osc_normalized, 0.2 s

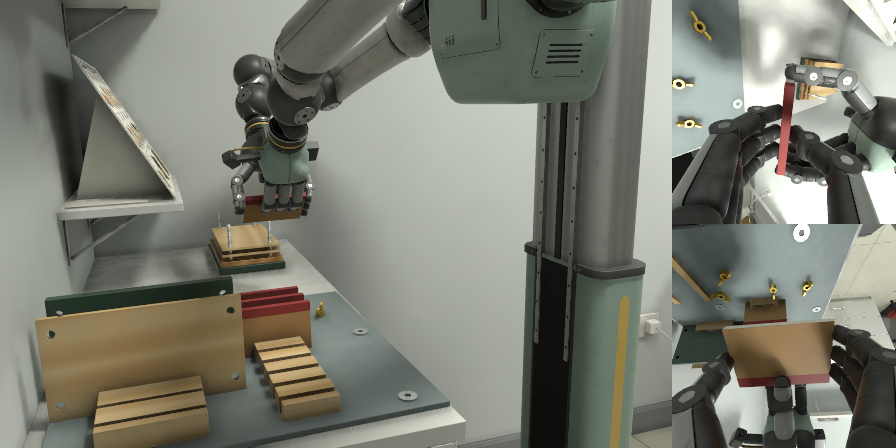R 449 -115 1058, 0 67 -74, -100 0 -1, 99, tips 0 -62 146, 23 55 147, 0 55 147, -23 55 147. L 453 -81 1075, 1 -71 -70, 1 -70 71, 3, tips 0 12 145, 23 -9 147, 0 -9 147, -23 -9 146. Base. Camera 640 908 1236, -28 -94 -21, -96 29 -3

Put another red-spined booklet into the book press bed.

[0.000, 0.000, 0.000, 0.000, 0.000, 0.000, -0.34, 0.000, -0.033, 0.004, 0.000, 0.016, -0.001, 0.000, 0.022, -0.001, 0.000, 0.022, -0.001, -0.004, 0.003, 0.007, 0.000, 0.000, 0.000, 0.95, 0.000, 0.082, 0.032, 0.000, -0.057, 0.019, 0.000, -0.057, 0.019, 0.000, -0.045, 0.013, 0.000, 0.000, 0.000]
